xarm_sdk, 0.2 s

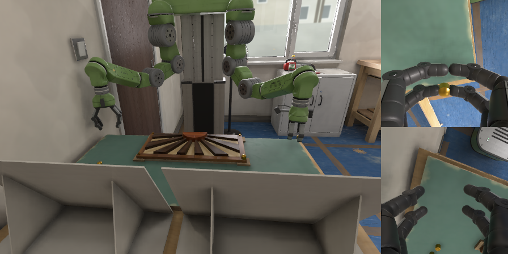R 420 -397 94, 0 0 -100, -37 93 0, 58, tips 18 -37 146, 18 37 147, -18 36 146, -18 -37 147. L 425 417 44, 1 0 -100, -96 26 -1, 0, tips 18 13 127, 18 -3 125, -18 -14 130, -18 14 130. Base. Camera 1261 111 472, -90 -14 -41, -13 99 -4
right.set_servo_cartesian([419.8, -396.8, 94.4, 179.7, 0.1, -158.5])
right.set_gripper_position(388)
right.move_thumb(18.3, -36.8, 146.5)
right.move_index(18.4, 36.7, 146.9)
right.move_middle(-18.4, 36.3, 146.5)
right.move_ring(-18.4, -36.6, 146.6)
left.set_servo_cartesian([424.6, 416.8, 44.3, -179.7, 0.1, -105.2])
left.set_gripper_position(0)
left.move_thumb(18.4, 12.6, 127.1)
left.move_index(18.4, -3.1, 125.0)
left.move_middle(-18.4, -13.6, 129.6)
left.move_ring(-18.4, 13.8, 129.8)
base.move(0.0, 0.0, 0.0)

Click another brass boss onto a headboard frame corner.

right.set_servo_cartesian([419.5, -397.1, 94.3, 179.7, 0.1, -158.5])
right.set_gripper_position(392)
right.move_thumb(18.3, -36.9, 146.5)
right.move_index(18.4, 36.2, 146.9)
right.move_ring(-18.4, -37.0, 146.8)
left.set_servo_cartesian([434.5, 396.3, 65.4, -179.8, 0.0, -116.1])
left.set_gripper_position(3)
left.move_thumb(18.4, 12.5, 126.6)
left.move_index(18.4, -3.0, 125.5)
left.move_middle(-18.4, -2.2, 123.7)
left.move_ring(-18.4, 2.4, 123.9)
base.move(0.0, 0.1, 0.0)
